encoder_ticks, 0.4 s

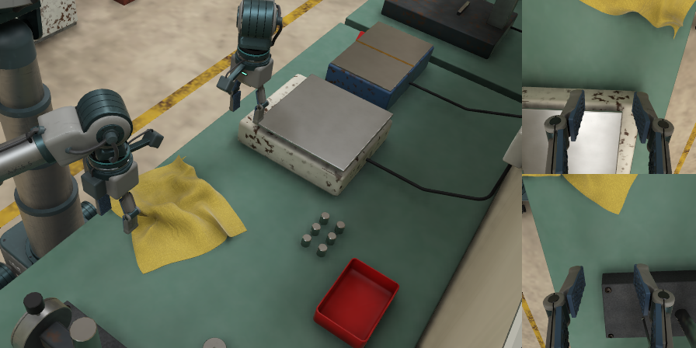R joints 57 33 -59 104 65 -107 -31, 467 -145 198, 0 0 -100, 100 1 0, 51. L joints 72 50 -77 107 78 -92 -34, 465 230 202, 1 0 -100, -100 -2 -1, 50. Torso joints 509. Base. Camera 946 -525 941, -34 61 -72, 81 58 11
2701,2422,1382,3228,2793,833,1692,51,2863,2612,1172,3262,2934,1005,1666,50,509,0,0,2048

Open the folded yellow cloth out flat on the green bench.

2694,2427,1309,3217,2780,911,1829,51,2845,2514,1142,3121,2897,1047,1536,50,509,0,0,2048
